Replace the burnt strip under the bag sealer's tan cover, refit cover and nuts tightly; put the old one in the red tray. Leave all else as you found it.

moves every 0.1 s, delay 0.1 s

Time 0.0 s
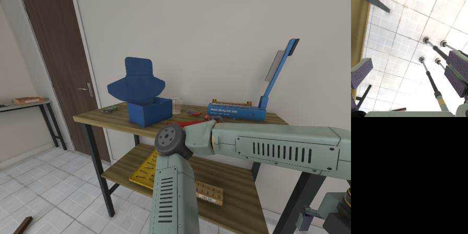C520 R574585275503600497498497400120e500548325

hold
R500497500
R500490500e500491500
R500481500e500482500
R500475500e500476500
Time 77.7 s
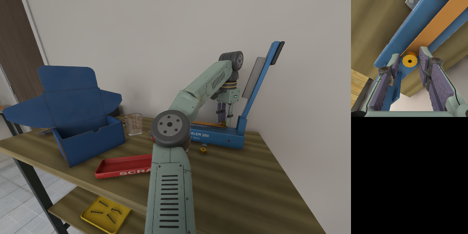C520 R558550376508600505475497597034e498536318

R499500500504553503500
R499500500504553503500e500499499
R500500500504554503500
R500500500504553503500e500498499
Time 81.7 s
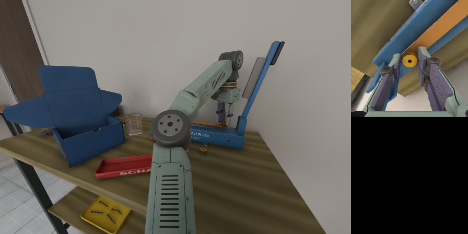C520 R557550376507600505466498594034e498536318

R500502501504552503500
R500500500504554503500
R500500499504555503500e501500500
R500500500504553503500
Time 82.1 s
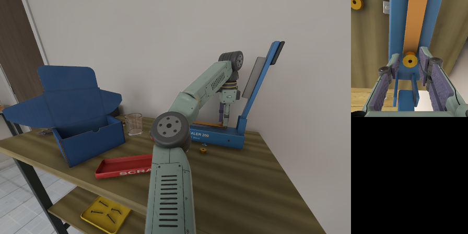C520 R557550376507600505539492592034e499537319

R500501501504554503500e500499499
R500500500504553503500
R500500500504554503500
R500500500504553503500e500499500
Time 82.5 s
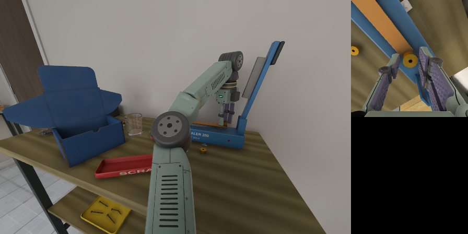C520 R557550376507600505587491548034e499537319

R500500501504554503500
R500500500504553503500e500498499
R500500500504553502500
R500500500504553503500e500499499
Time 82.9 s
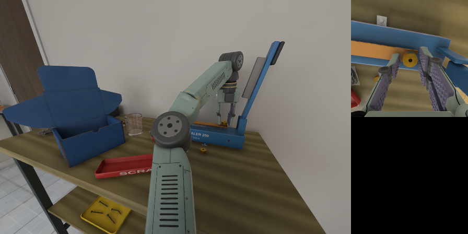C520 R557550376507600505593495464034e499537319

R500500501504553503500
R500500500504551503482
R500500500502536502500e500499500
hold
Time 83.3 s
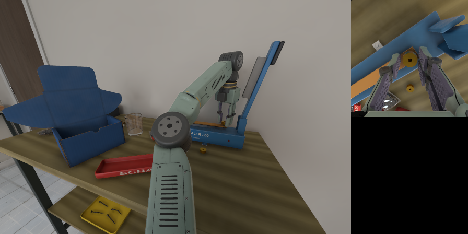C520 R557550376507600505554501416030e499537319

R500499500499486499500
R499499500498461498500
R499499500497449497500
R499499500496446497500e501499499
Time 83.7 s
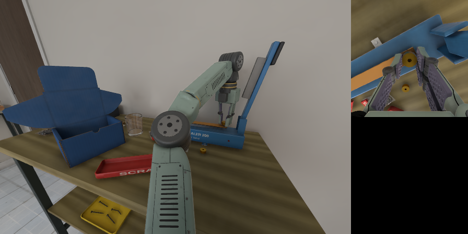C520 R557550376507600506580498440024e498536318

R499499500495445497500
R499500500495445497500e501502501
R499500500496446498500
R499500500496447498500e499502500
